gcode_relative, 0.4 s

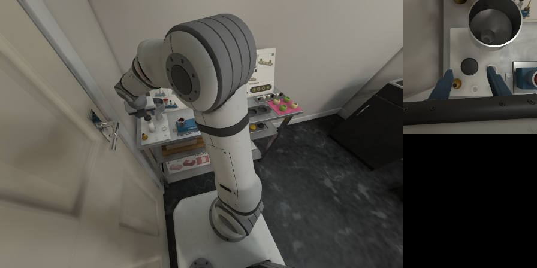R 547 277 147, 45 5 -89, 11 -99 0, 58. Camera -3 131 593, 62 -15 -77, -24 -97 0

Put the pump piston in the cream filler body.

G91 G1 X14.0 Y1.4 Z-30.6 A0.1 B0.5 C0.6 S57.8
